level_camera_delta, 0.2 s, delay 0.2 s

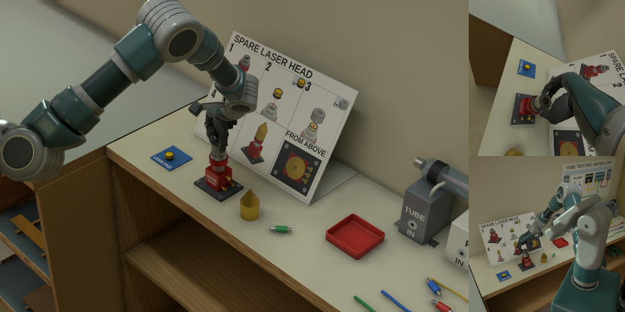R -25 1086 1529, 1 100 0, -38 0 93, 27, tips 16 25 124, 24 68 125, 6 67 125, -10 42 57, -22 42 51. Base. Camera 1222, 1 59 81, 100 -1 0

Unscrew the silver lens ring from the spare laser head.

R501500501499396499485t502532487i498485495m500486494r500502499l500500500 B500500500
